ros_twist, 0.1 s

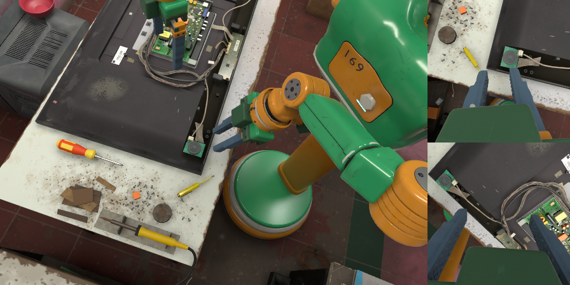R 383 -247 255, 0 0 -100, 0 -100 0, 80. L 357 -56 175, 37 -24 -90, -42 -90 7, 27. Camera 546 141 771, -27 -30 -92, -88 45 11

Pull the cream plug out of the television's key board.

right_twist: {linear: {x: 0.000, y: 0.000, z: 0.000}, angular: {x: 0.00, y: 0.00, z: 0.00}}
right_gripper: {position: 0.080}
left_twist: {linear: {x: 0.037, y: -0.128, z: -0.196}, angular: {x: -0.26, y: -0.60, z: -0.59}}
left_gripper: {position: 0.019}
